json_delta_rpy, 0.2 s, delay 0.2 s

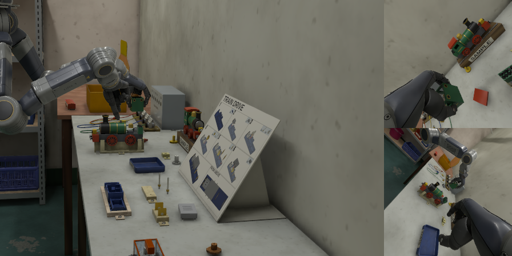R 469 -217 203, 30 14 -94, 21 96 20, 32, tips 14 14 124, 15 79 125, 6 43 74, -10 40 66, -21 39 60. L 597 159 162, 7 31 -95, -100 -5 -9, 43, tips 16 -18 124, 24 -76 125, 6 -76 125, -10 -42 56, -22 -41 51. Base. Camera 256 -1803 517, 28 94 -22, 96 -27 5

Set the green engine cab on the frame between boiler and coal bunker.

{"left": {"position": {"x": -4.7, "y": -15.8, "z": 1.1}, "rotation": {"roll": 0.1, "pitch": 0.1, "yaw": -8.8}, "grip": 0.30}}
